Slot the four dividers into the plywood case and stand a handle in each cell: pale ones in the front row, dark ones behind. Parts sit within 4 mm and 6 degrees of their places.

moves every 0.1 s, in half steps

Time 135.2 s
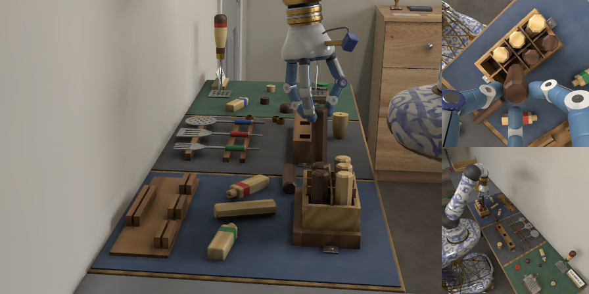C518 R540580538512599489403509478029t500477647i521513647m483510646e578482602

Rt500502499i498497499
Rt500505499i495495498m503498499
Rt500506498i494495497m504497498
R501504502i493495497
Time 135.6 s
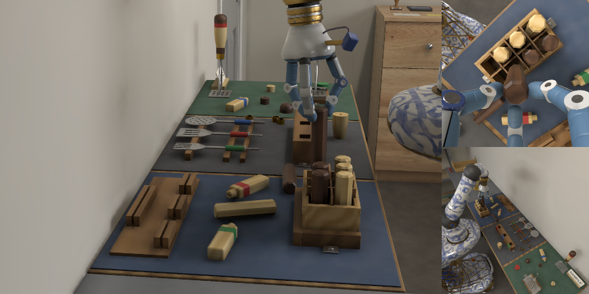C518 R540580538512599489403509478026t500477646i520513646m485508645e578481602

R503512501499502503500t500504499i495495498m501499500
R502522499t500503499i497495499m499501501
R502532499t500502499i499495499m498502501
R500546500t500502499i499496499m498502501
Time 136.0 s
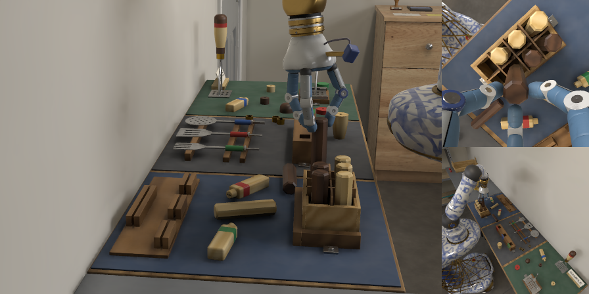C518 R541586538511599489403508478027t500477647i520512647m485509645e577482601

R501558502i499497499
R501560502m498501500
R502556499m498501500e474526497
R500540500
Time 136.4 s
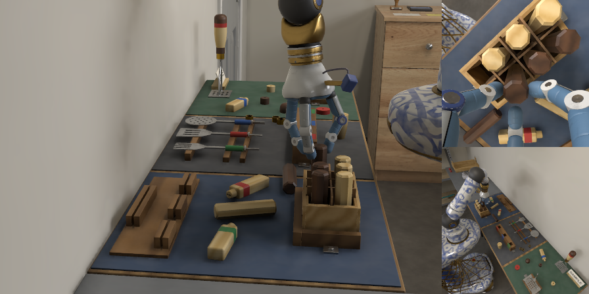C518 R541598538511599489403508478029t500477647i521512647m483510645e571488600

Rt500504499i496496498m502499499
Rt500505498i494495497m504497498
Rt500506498i493494497
Rt500505498i494494497
